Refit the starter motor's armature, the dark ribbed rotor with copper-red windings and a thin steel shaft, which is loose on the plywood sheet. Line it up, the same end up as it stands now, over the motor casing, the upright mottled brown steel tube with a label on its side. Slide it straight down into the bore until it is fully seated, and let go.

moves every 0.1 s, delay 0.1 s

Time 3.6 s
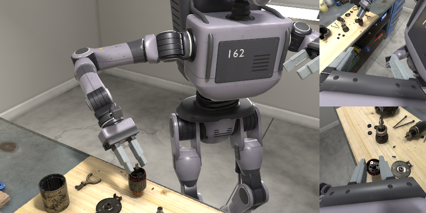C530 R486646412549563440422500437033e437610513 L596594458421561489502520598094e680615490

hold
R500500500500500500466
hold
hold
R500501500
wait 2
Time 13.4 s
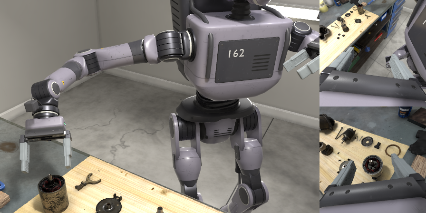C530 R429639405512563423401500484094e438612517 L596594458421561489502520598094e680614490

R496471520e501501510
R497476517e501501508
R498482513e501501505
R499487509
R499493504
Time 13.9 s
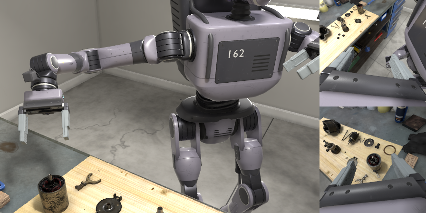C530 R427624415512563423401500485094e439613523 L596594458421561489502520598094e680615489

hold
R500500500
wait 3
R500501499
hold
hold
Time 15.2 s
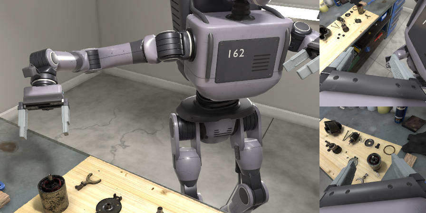C530 R427622416512563423401500485094e439613523 L596594458421561489502520598094e680615490

hold
hold
hold
hold
hold
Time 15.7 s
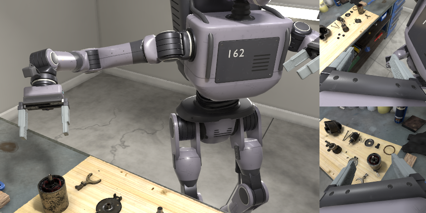C530 R427622416512563423401500485094e439613523 L596594458421561489502520598094e680615490

done
